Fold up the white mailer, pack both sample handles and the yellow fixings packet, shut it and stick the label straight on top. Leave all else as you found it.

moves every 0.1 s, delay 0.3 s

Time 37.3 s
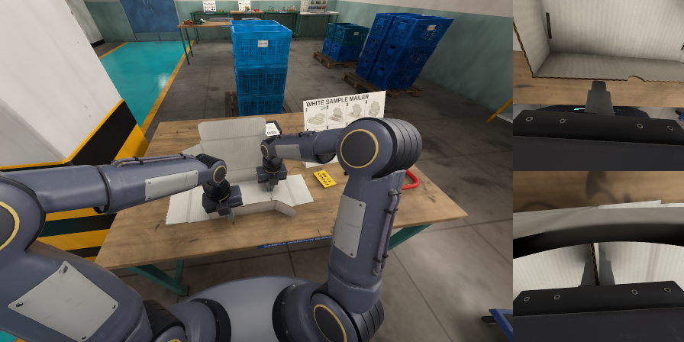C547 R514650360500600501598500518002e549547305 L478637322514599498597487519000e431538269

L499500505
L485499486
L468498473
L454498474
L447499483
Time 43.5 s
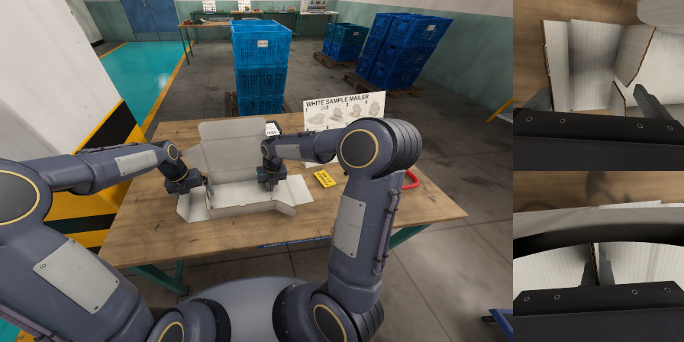C547 R514650360500600501598500518002e549547305 L444642344517598503597482517110e422543275

L512502502
L508494502501500496500
L508486502502500491500
L508479502503500486500
L509476501504501483500
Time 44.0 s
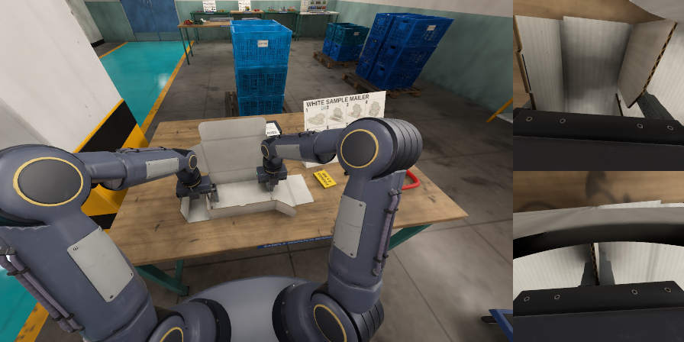C547 R514650360500600501598500518002e549547305 L446650345504600500598496518110e428545283

L510474501504501481500
L512473502504501481500
L514473502504500480500
L516474503504500479500
L518476503504501478500
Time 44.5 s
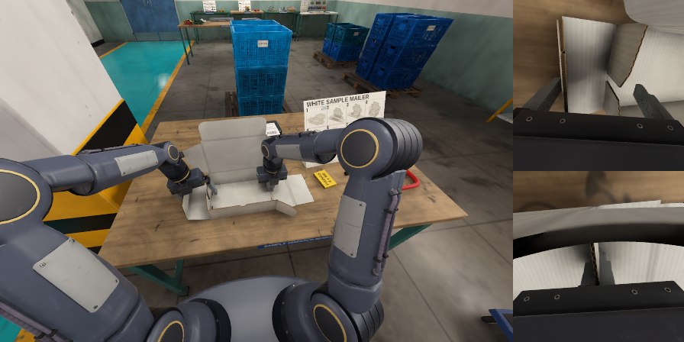C547 R514650361500600501598500518002e549547305 L447639345527596505595472517110e421544276

L520480503504501478500
L522484503504501477500
L523490504504501477500
L523497504504501476500
L522502503504501476500
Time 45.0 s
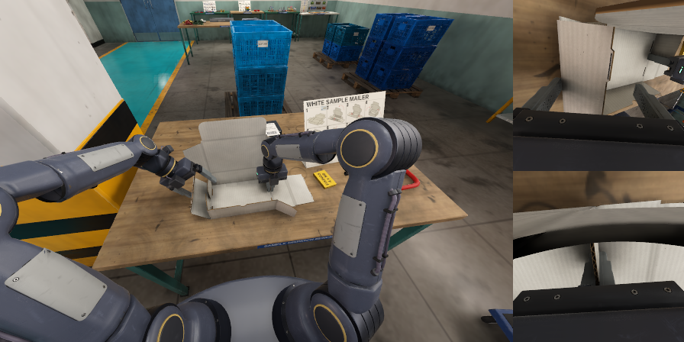C547 R514650361500600501598500518002e549547306 L452626346556582511581443514110e416543270

L516501503504500475500
L512505503504500477460
L506507503504500482460
L498504500503500490460
L496506499502500494460
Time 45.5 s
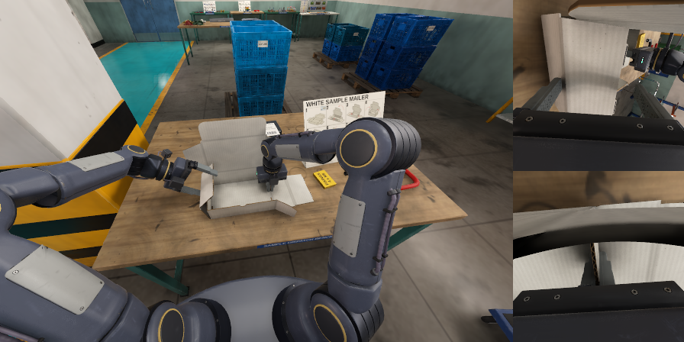C547 R514650361500600501598500518002e549547306 L458623347580558514557419511110e411546272

L495508499501500495473
L496507499501500496500
L496507500501500497500
L498504500
L499502500500500499500
